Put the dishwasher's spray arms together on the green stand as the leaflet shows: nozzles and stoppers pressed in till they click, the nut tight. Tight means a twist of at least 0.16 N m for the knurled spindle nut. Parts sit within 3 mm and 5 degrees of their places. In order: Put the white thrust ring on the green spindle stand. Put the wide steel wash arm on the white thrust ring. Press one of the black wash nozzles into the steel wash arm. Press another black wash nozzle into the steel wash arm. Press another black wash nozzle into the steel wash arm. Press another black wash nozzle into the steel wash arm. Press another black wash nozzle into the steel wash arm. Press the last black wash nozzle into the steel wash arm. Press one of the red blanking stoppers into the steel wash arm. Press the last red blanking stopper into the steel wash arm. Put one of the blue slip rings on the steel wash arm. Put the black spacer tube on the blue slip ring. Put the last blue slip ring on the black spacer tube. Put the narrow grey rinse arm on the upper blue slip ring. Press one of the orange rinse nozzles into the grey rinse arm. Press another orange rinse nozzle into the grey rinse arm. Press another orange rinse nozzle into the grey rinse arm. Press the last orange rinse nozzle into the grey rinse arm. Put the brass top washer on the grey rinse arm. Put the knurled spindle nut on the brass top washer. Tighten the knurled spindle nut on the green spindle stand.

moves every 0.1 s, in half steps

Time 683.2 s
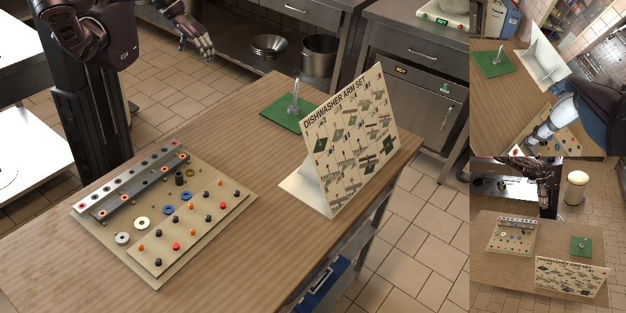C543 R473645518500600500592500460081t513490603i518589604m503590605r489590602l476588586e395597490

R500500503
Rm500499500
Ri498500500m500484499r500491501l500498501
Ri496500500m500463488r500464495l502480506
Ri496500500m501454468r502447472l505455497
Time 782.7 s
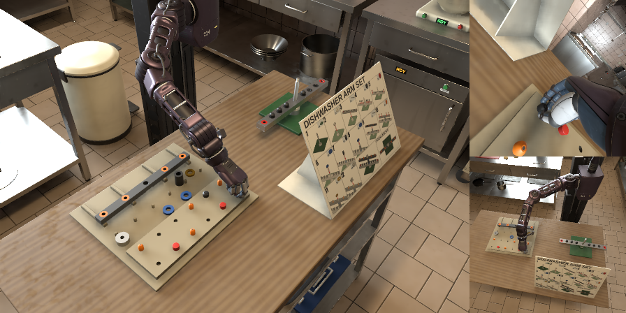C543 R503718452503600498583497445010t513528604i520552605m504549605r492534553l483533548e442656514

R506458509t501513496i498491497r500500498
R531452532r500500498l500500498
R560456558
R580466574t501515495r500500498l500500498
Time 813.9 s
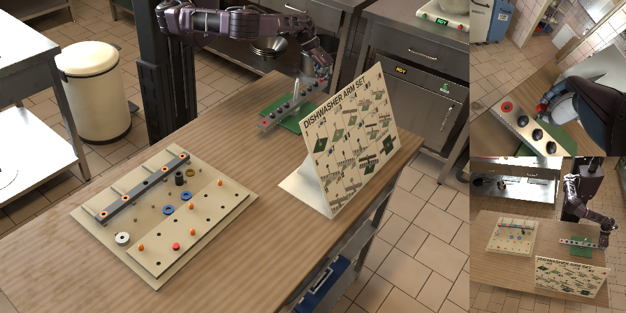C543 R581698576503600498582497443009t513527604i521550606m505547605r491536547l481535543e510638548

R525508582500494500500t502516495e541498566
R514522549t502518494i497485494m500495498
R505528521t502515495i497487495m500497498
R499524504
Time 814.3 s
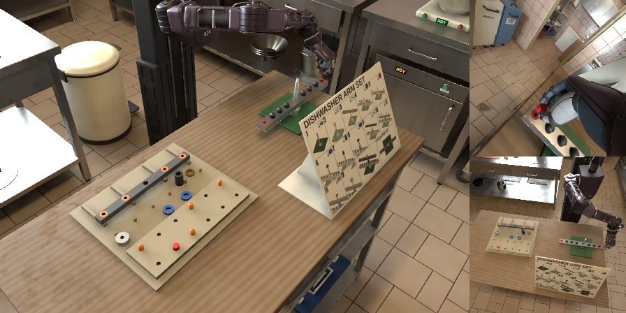C543 R585702588502600498583497445009t512527604i522550606m505548605r491536547l481535543e516639557

hold
hold
hold
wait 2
R497500500
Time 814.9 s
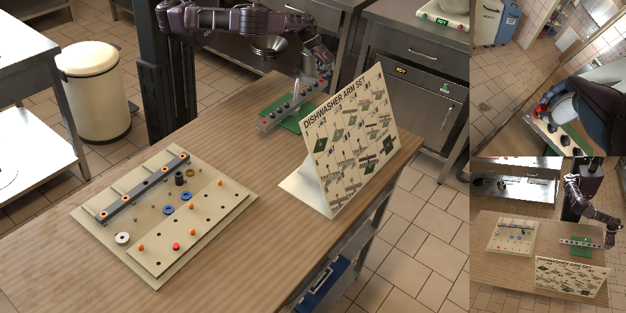C543 R585704587502600499583497445009t512527604i521550606m505548605r491536547l481535543e516640557

hold
R497500500
hold
hold
hold
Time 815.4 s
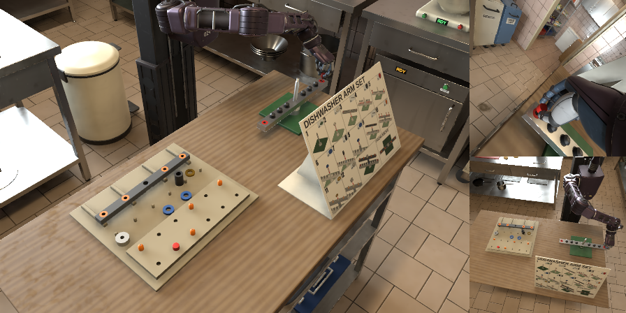C543 R585704587503600499583497445009t512527604i521550606m505548605r491536547l481535543e516640556

R499502502498500496500
R499504502496500495500
R496506502495500494500
R496506502496500495500t504514495i496486494m500497499
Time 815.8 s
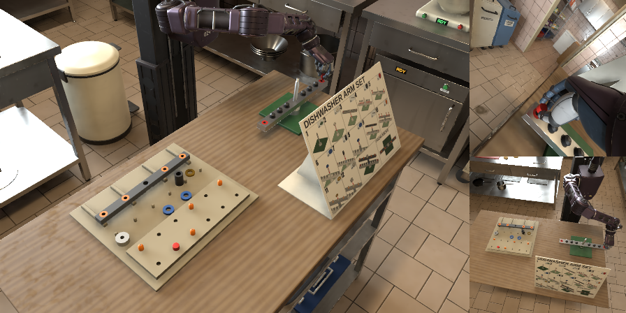C543 R585705587506600496583493445009t512527604i521550606m505548605r491536547l481535543e516640556

R498512503496500499500
R500514503493500503500
R499512502
R497504498t503516495i498487495m500499500
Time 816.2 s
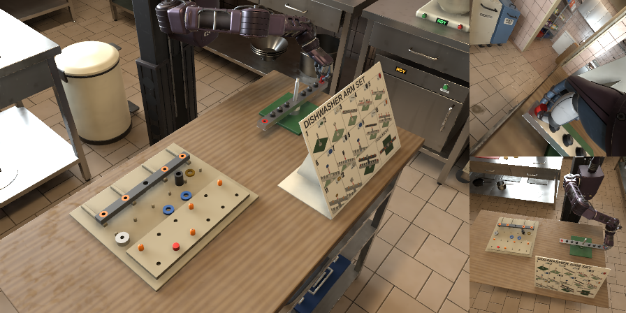C543 R585707587505600493583492445010t513527604i520550606m505548605r491536547l481535543e517642558

R495502496499500502500
R496500499
hold
hold
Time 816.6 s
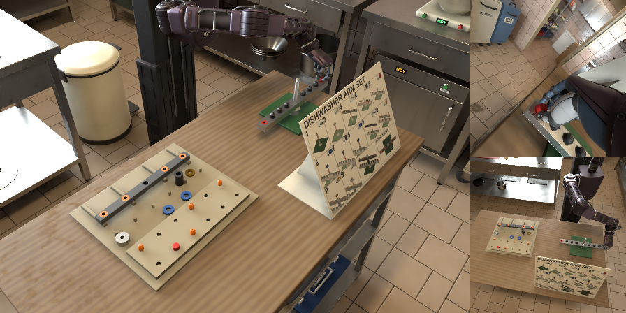C543 R584707586504600493583492445009t513527604i521550606m505548605r491536547l481535543e517642557

Rt503516494i497486494m500497499
R499502502t503517494i497485494
R500510503496500502500
R500518503495500504500t503517494
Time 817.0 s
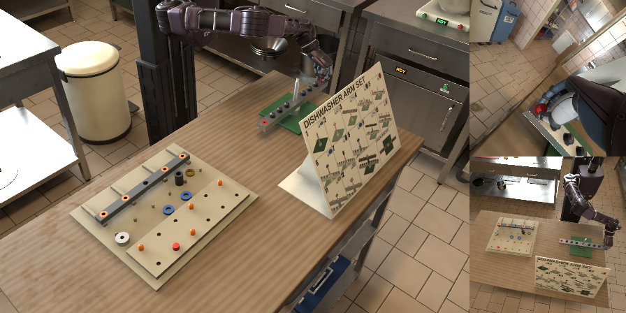C543 R584709586503600491583492445009t512527604i522549606m505548605r491536547l481535543e517642558

R500522503t504517494i495485494
R499522502499500502500e506508509
R497522500
R497520500t506519493i496484493m500495498
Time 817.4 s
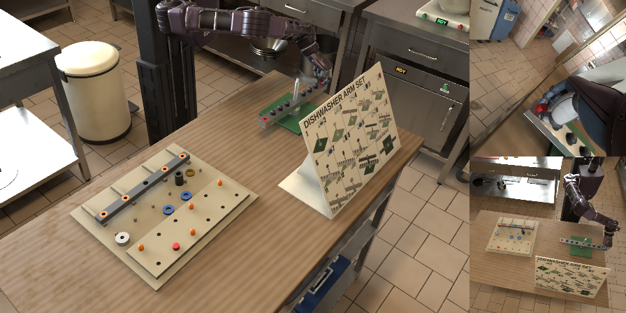C543 R584711587503599490583492445008t511528604i521550606m505548605r491536547l481535543e518643559

Rt506521492i496483492m500494498
R500512500t506520492
R502500501i493483492
R502490501503500500500i491484492m499493497
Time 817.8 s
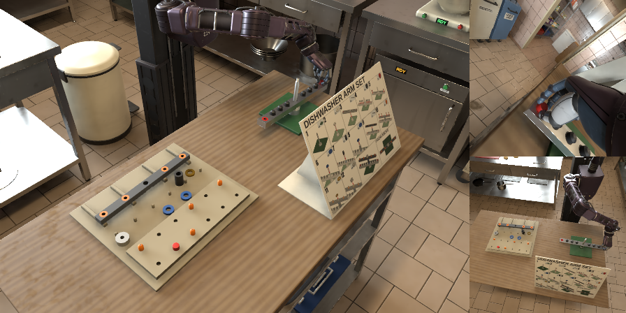C543 R584711586502600491583493445006t512529604i526547605m505548606r491536547l481535543e518644559

R499482502506500495500
R497480500509500491500
R496480499509500491500t508520492i493483492
R497486500505500494500
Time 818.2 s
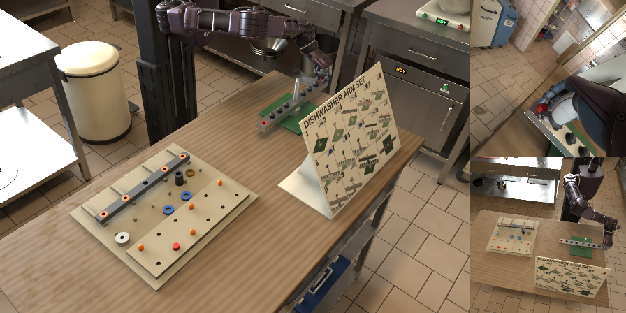C543 R584708586507600496583492445008t511528604i519550606m504548606r491536547l481535543e516642556

R499496502501500498500
R499502502499500502500i500483493m501495497
hold
hold
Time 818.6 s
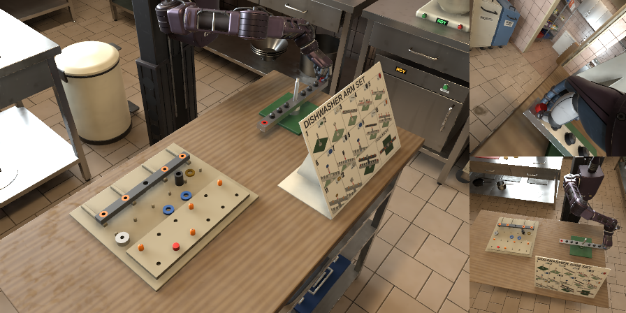C543 R584708586507600496583492445009t514527604i520551606m505547605r491536547l481535543e516642556

Rt504515495i498485494m500499500
Rm500501500
Rt503515495
Rm500499499
Rt502508498i499492498m500499500
Rt501500500i501500500
Rt500498500i500502500m500502500
Rt500496500i499504500m500504500
Rt500491500i500509499m500512500r500500501l500500501
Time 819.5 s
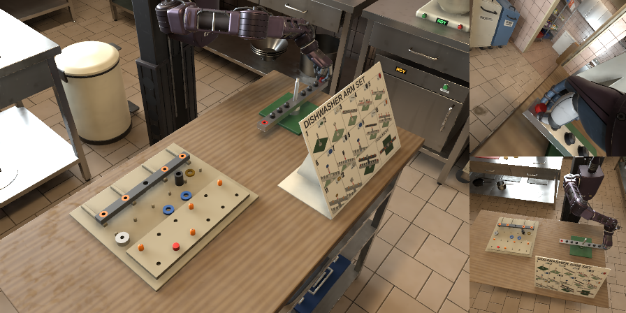C543 R584708586507600496583492445015t513524604i519554606m505549605r491536547l481535543e516642556

Rt500493500i500507499m500511500r500498505l501498504
Rt500497500m500507500r500499504l500499503
Ri500501500r501498503l501498504
Rr500500504l500499503
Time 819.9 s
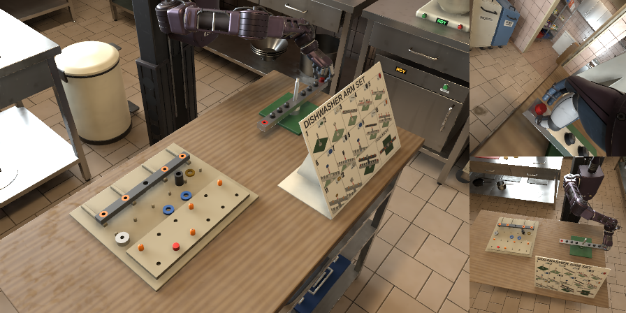C543 R584708586507600496583492445029t513518604i519560605m505560605r491534551l482534547e516642556

Rt499501500i500499500r500500504l501499503
R499488502
R499466502
R496448485r500500501l500500501
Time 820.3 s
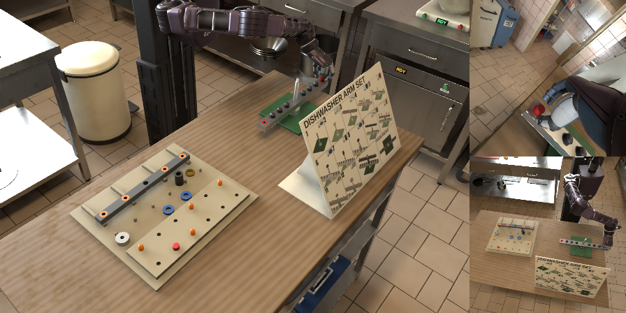C543 R584705586507600496583492445028t512519604i519560605m505560605r492534555l482533549e515641555

R493440455e472456467
R488452420
R483474397
R476496386
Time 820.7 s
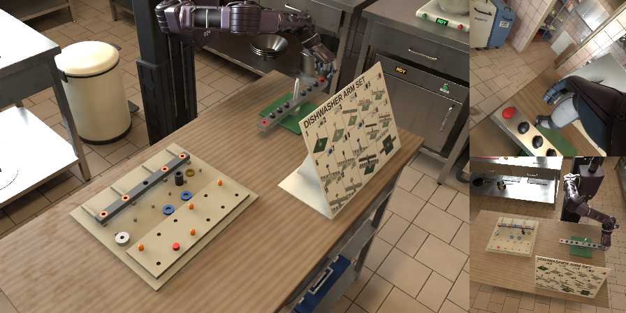C543 R582696572507600496583492445028t512519604i519560605m505560605r492534555l482533550e508634546

R466506387500500503500e438502428
R451508393e431500431
R435506402e421498431
R424504413e413498435
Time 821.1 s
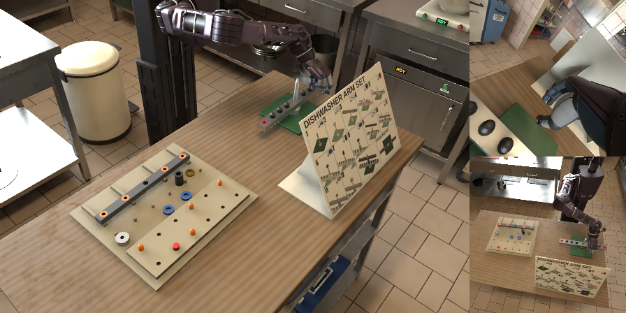C543 R573698550506600496583493445028t512519604i519560605m505560605r492534556l482533550e494635532

R416506422e406498439
R420504437
R431504455
R454502475
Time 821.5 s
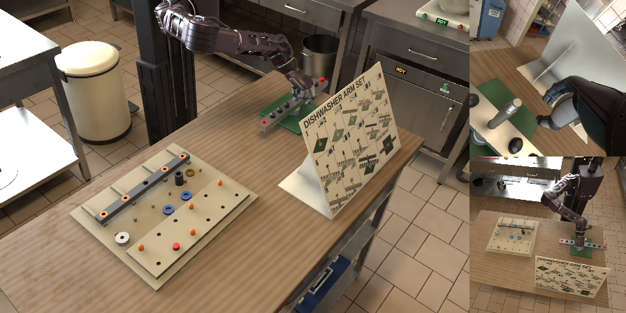C543 R557699537506600496583493445028t512519604i519560605m505560605r492534556l482533550e477635522

R477500491500500503500
hold
R500500503
hold
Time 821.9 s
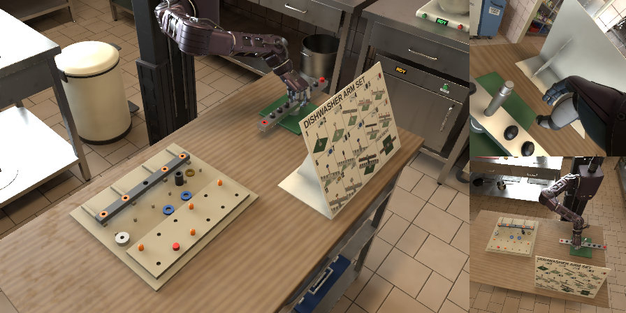C543 R554699535505600497583494445028t512519604i519560605m505560605r492534556l482533550e474635521

hold
hold
B500498500
B498490500
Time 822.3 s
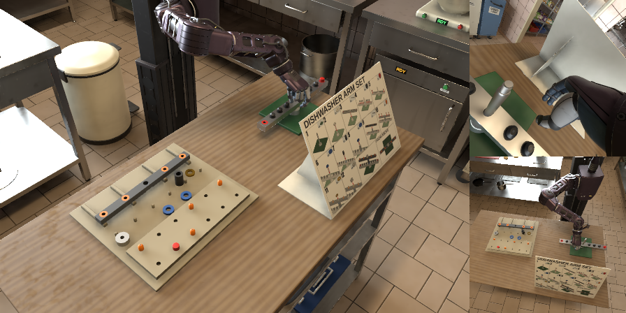C543 R554699535505600497583494445028t512519604i519560605m505560605r492534556l482533550e474635520

B496480500
B495470500
B493461500
B491454500
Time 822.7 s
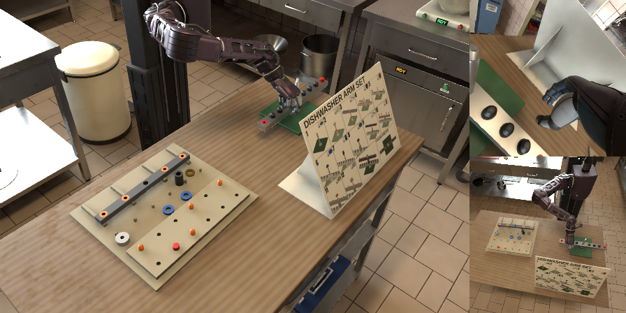C543 R544699524505600497583494445028t512519604i519560605m505560605r492534556l482533550e466635511

B490448500
B490443500
B490441500
B490442500
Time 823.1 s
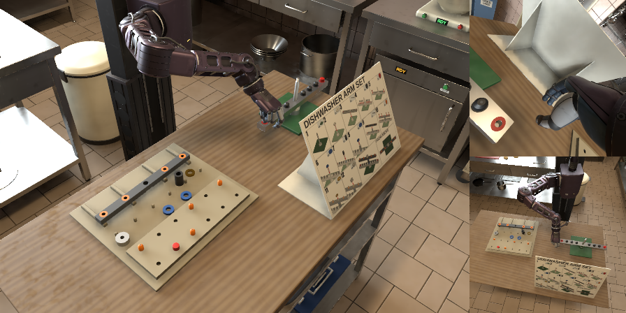C543 R528699505505600497583494445028t512519604i519560605m505560605r492534556l482533550e450635493

B489443500
B490447500
B492454500
B493460501
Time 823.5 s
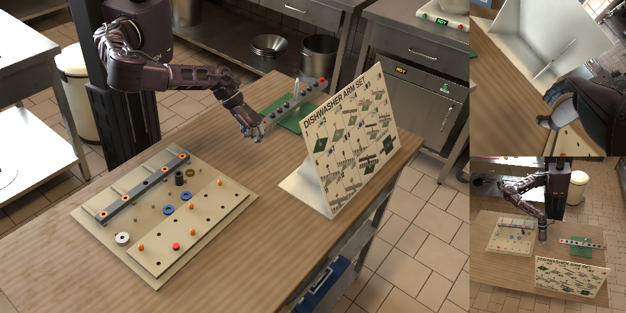C543 R513699488505600497583494445028t512519604i519560605m505560605r492534556l482533550e435635475

B494469500
B496479500
B498489500
hold
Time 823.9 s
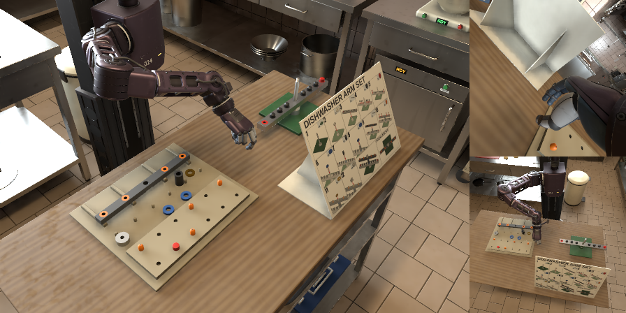C543 R508699482505600497583494445028t512519604i519560605m505560605r492534556l482533550e429635468

hold
hold
hold
R494500495
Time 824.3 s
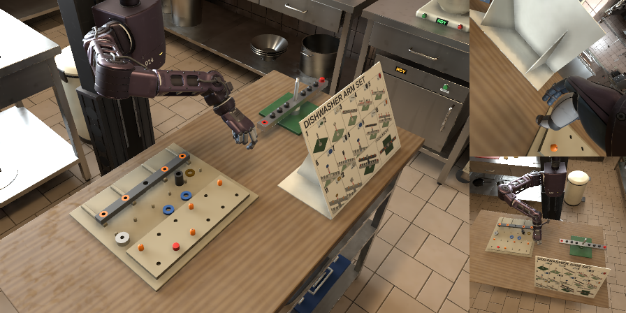C543 R508699482505600497583494445028t512519604i519560605m505560605r492534556l482533550e428635468

R483502473
R467506447
R453510422
R447512410e424514479
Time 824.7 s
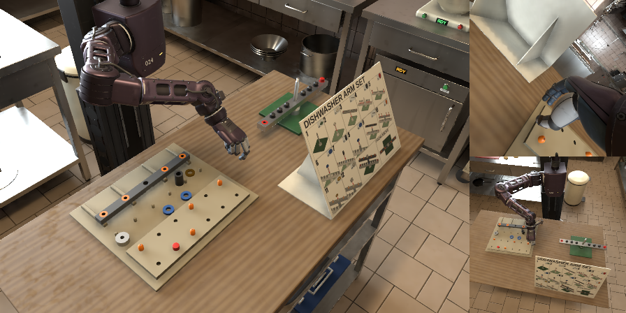C543 R501701470505600497583494445028t512519604i519560605m505560605r492534556l482533550e419638465

R445514406502500501500e427512485
R445512406
R445514406e431530490
R445512406e436530493
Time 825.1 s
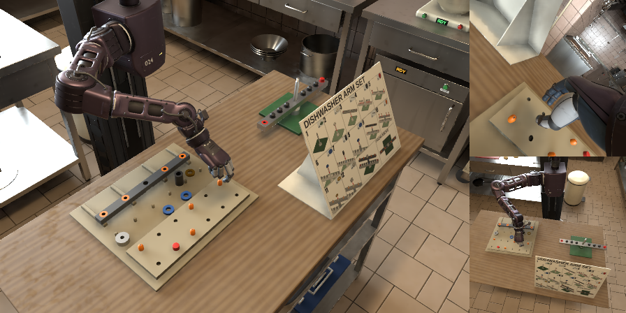C543 R490704451505600498583495445028t512519604i519560605m505560605r492534556l482533550e405641462

R443514405499500502500
R445512406
R445512406
R445512406500502500500
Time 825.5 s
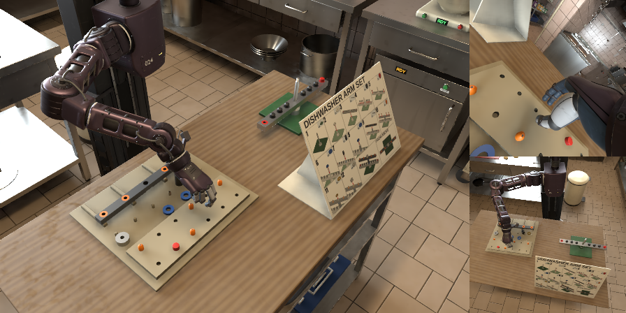C543 R479706431504600498583496445028t512519604i519560605m505560605r492534556l482533550e395645462

R444514403
R446514404499500502500
R448514408499500502500
R451516418
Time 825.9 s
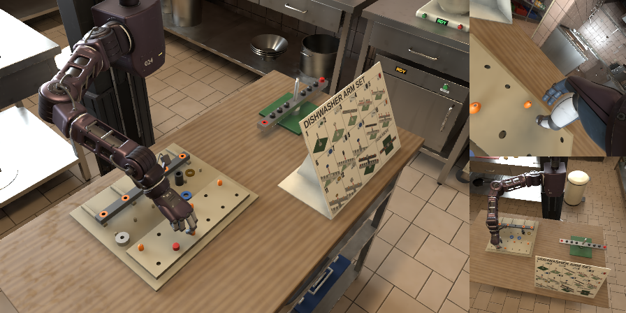C543 R468710412503600499583496444028t512519604i519560605m505560605r492534556l482533550e393649462

R465524443
R481534469499500502500
R494538488e520514497
R497536498e514508498
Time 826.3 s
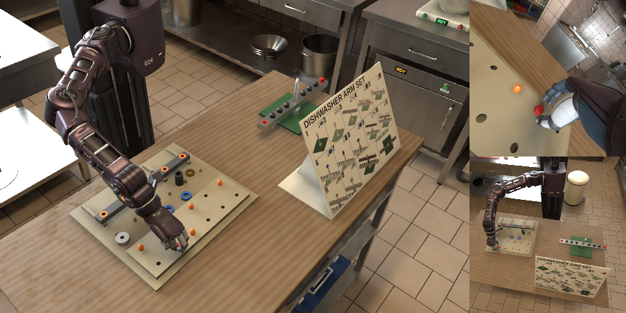C543 R464717406503600499583497444028t512519604i519560605m505560605r492534556l482533550e396653461

R499522502
hold
R499500504
hold
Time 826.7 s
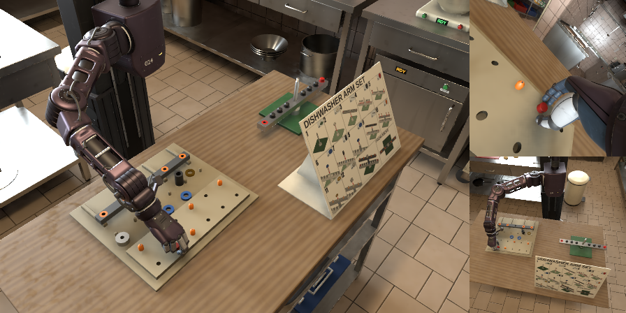C543 R464719406503600498583497444028t512519604i519560605m505560605r492534556l482533550e397653461

hold
R500498503
Rt500505500i500495500m500495500
R502496504
R504496505t500505500i500495500m500495500
Rt500504500i500495500m500495500
